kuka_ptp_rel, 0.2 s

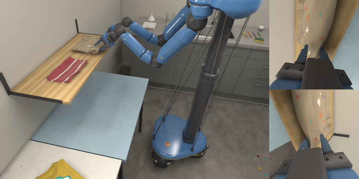R joints -18 29 96 -11 -76 -76, 718 -51 1214, 77 5 -64, 64 0 77, 42. L joints -11 27 100 -6 -77 -81, 717 114 1214, 77 -5 -64, -64 0 -77, 42. Torso joints 836. Base. Camera 193 1322 1851, 15 -77 -62, -98 -22 2

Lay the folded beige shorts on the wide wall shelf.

R: PTP_REL {A1 -0.57, A2 -1.62, A3 2.82, A4 -0.68, A5 -0.90, A6 0.04}
R: GRIP(45.2)
L: PTP_REL {A1 -0.40, A2 -1.65, A3 2.70, A4 -0.60, A5 -0.83, A6 -0.05}
L: GRIP(44.9)
